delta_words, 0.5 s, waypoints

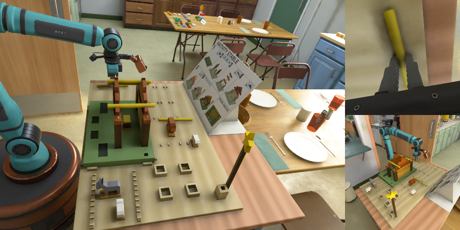R -217 585 966, 0 100 0, -27 0 96, 13. Base. Camera 1530, 8 60 80, 99 -14 0

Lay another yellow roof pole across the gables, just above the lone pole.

R right 3 up 35 near 10 tipaway 0 close 13 B500500500
